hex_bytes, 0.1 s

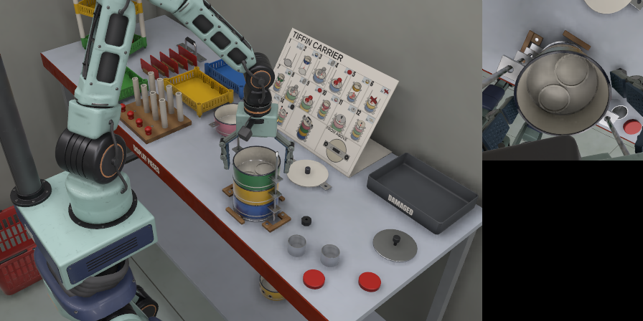R 37 878 1055, 0 100 1, 99 0 -11, 138. Base. Camera 1011, 0 63 78, 100 0 0

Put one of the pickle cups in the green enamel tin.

802800785800800800000800800800
